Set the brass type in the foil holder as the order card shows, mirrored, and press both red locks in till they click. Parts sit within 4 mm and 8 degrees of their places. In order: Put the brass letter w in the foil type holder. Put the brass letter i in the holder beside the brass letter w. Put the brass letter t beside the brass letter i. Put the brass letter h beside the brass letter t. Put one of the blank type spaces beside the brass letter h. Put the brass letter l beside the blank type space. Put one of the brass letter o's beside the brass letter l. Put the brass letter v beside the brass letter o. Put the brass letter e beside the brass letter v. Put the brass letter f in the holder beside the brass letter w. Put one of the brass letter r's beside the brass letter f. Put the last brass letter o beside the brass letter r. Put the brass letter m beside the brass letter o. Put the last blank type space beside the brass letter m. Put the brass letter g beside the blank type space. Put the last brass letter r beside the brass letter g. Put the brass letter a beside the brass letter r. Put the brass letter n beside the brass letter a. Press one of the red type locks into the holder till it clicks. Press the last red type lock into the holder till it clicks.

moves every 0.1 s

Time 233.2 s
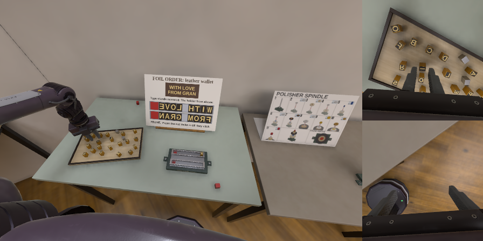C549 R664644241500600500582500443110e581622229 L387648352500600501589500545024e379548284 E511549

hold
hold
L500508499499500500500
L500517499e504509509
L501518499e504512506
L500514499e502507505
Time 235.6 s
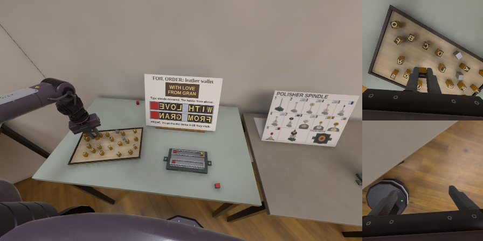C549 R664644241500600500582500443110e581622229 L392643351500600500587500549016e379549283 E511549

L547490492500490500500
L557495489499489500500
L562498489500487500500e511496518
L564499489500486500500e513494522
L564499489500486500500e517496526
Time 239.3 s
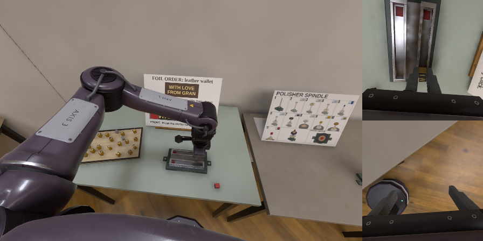C549 R664644241500600500582500443110e580622229 L519649330501599514511486598016e450550323 E511549

L500504500492500501500
L500505500491500501500
L501505501492500501500
L500502500495500500500
hold
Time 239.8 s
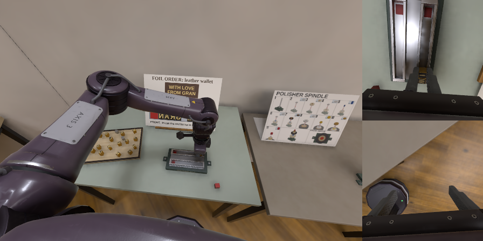C549 R664644241500600500582500443110e580622229 L520651331500600500511500599016e452553323 E511549

L499500500
hold
L499500500500500500510
L499500499500500500508
hold
hold
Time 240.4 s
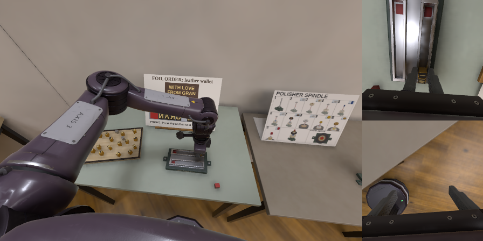C549 R664644241500600500582500443110e580622229 L520651331500600500511500599026e452553323 E511549

L499498500
L499488499
L497479499501499500500e498483501
L489481501500495500500e494479500
L480487504500489500500
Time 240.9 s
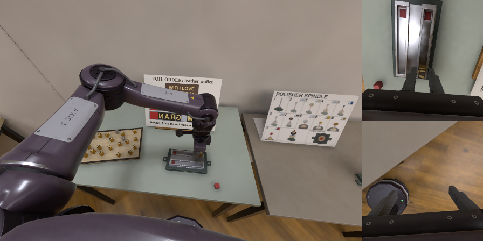C549 R664645241500600500582500443110e580622229 L518646331500600501508499600024e450548323 E511549

L466492508500482499500
L455494513500476499500
L445497515500471500500
L441499515500467500500e451501491
Re501500500 L440500515499466500500e452500488
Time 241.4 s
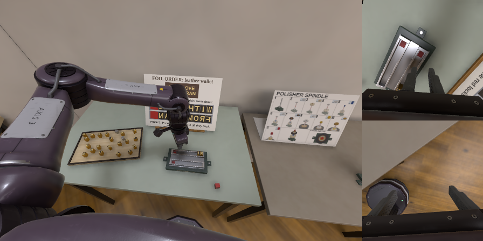C549 R664643241500600500582500443110e581621229 L494642338501600501460499592024e427546321 E511549

L440499516499467500500e455501485
L440499517500467500500
L438501516500466500500
L439500516500467500500
L440500516500467501500
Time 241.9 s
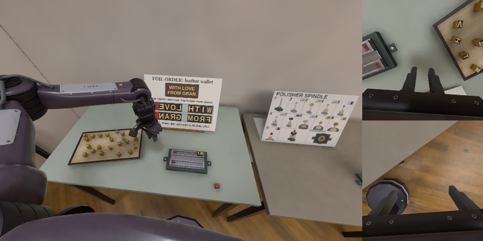C549 R664645241500600500582500443110e580622229 L461643348501600500413500550024e402549310 E511549

L445502515500469501500
Re501501500 L452506513500473500500e483501486
L463511509500480500500
L475513506500487500500
L488509503500494501500
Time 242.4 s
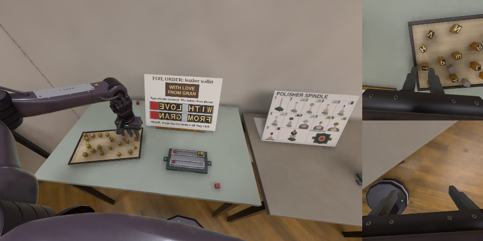C549 R664644241500600500582500443110e581622229 L438648355500600500400500507024e393551303 E511549

L496502501500498501500
hold
hold
hold
hold
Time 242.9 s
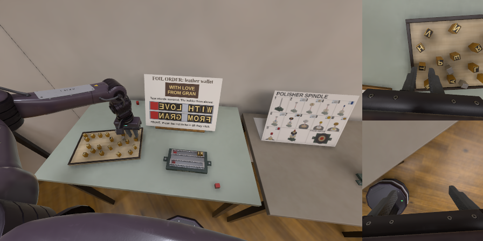C549 R664644241500600500582500443110e581622229 L437648355499600500400499505024e393551303 E511549

L500508499
L500516498501501499500
L500518498
L500514499
L500508499
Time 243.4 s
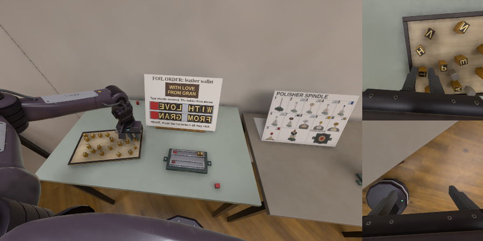C549 R664644241500600500582500443110e581622229 L437656355500600500400500506024e394554303 E511549

hold
hold
L499499499500500500476
hold
hold
hold
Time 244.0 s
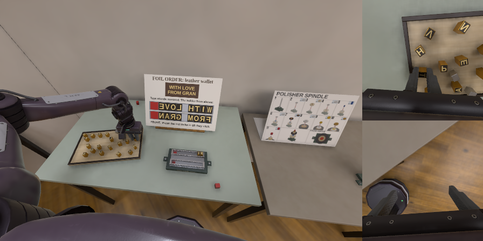C549 R664644241500600500582500443110e581622229 L437656355500600500400500506016e394554304 E511549

hold
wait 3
L500493499
L499485499
L499478499
L501474498500501500500
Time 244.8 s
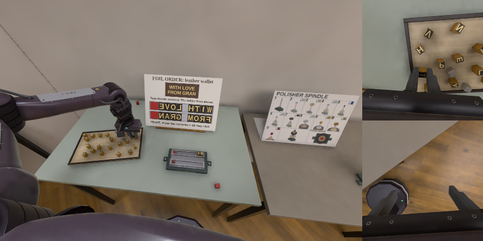C549 R664644241500600500582500443110e581621229 L437650355500600500400500506016e393552302 E511549

L508476496500505500500
L518480494500510500500e505490505
L531485490500518500500e513492511
L542490487500525500500e519489516
L550495484500529500500e525487520
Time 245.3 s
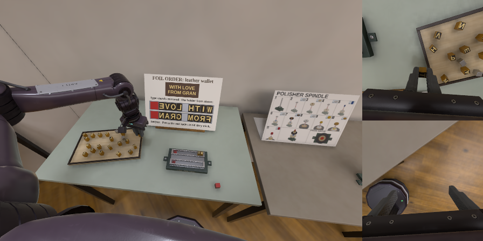C549 R664644241500600500582500443110e581621229 L450641351500600500405500532016e397547306 E511549

L555497483500532500500e532491523
L555500481500533500500e537495523
L556500481500533500500
L556499482500533500500
L555499482500534500500
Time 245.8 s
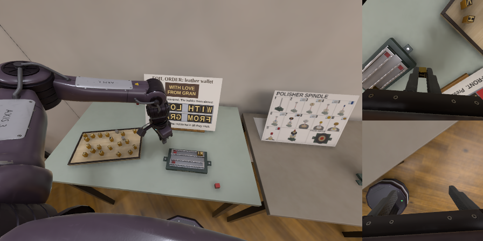C549 R664644241500600500582500443110e580622229 L481640341500600500442500582016e417544317 E511549

L555499483503534500500e545495514
L555499483505532499500e548495511
L551501485506530500500e546498508
L544504487506527501500e545498504
L532507490507520501500
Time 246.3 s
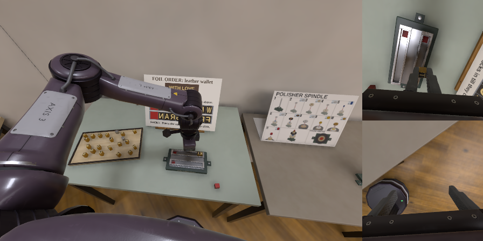C549 R664645241500600500582500443110e580622229 L509642333500600508499492600016e442542323 E511549

L522507494506513500500
L510504497503507499500
L501501498
hold
hold
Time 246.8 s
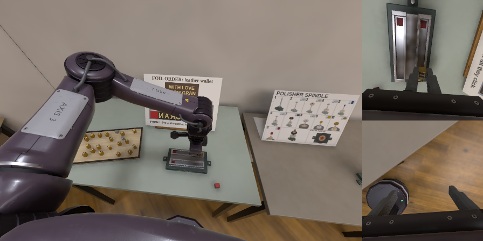C549 R664644241500600500582500443110e580622229 L515643331502599514511486598016e447542322 E511549

L500506499
L500512499501500501500
L500511499
L499507499
L498503498
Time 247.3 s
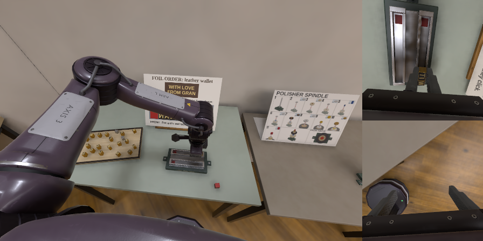C549 R664644241500600500582500443110e580621229 L516648331501599514511486598016e449545323 E511549

L499502496499500500500
L499502497496500500500
L500503499493500500500
L501505500491500501500
L501506500491500501500
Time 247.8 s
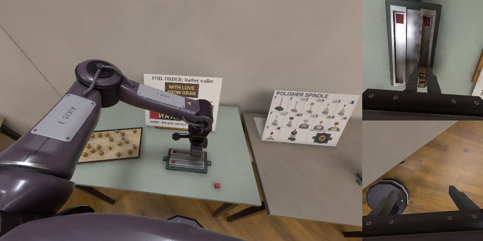C549 R664644241500600500582500443110e580621229 L516650331500600505511495599016e450547323 E511549

L500503500
L499500500499500500500
hold
hold
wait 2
L499500500500500500510
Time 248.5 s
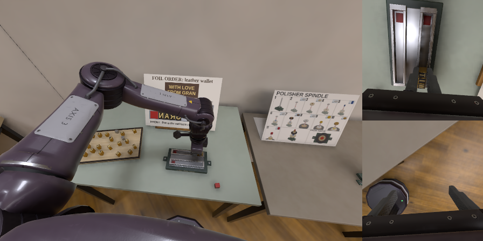C549 R664644241500600500582500443110e580622229 L516651331500600500511500599016e451548323 E511549

L499500500500500500508
hold
hold
L499493499
L499483498
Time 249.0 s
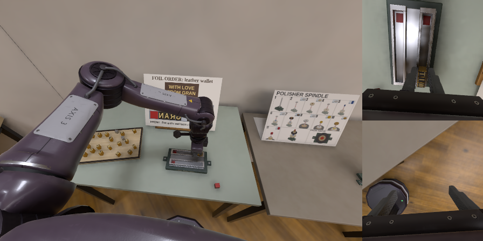C549 R664644241500600500582500443110e580621229 L516649331499600500511500599024e451547323 E511549

L494479499500504500500
L486484501500511500500
L475490503500520500500e482484499
L463494506500531500500e472483498
L453496507500539500500e465481495
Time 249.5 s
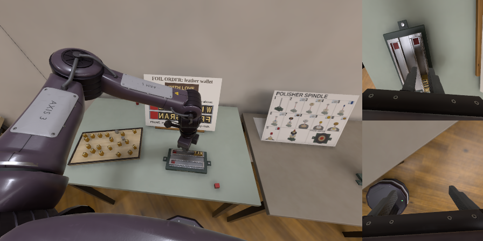C549 R664645241500600500582500443110e580622229 L504643333500600501548500588024e441540322 E511549

L446498508500545500500
L444499508500548500500
L444499508500549501500
L443500508500549501500e464485485
L444500508499549500500e466485483
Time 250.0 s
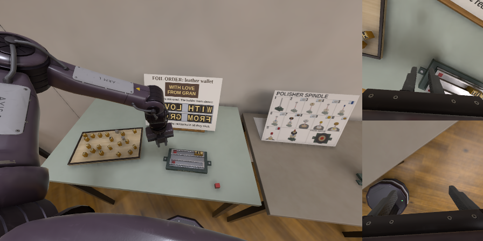C549 R664644241500600500582500443110e580622229 L474643339500600501599500516024e419531316 E511549

L444499508499550500500e469487482
L443499508500550500500e471489481
L446501508500547500500e470497481
L451504507500543500500e470509483
L459509506500535500500e475515487
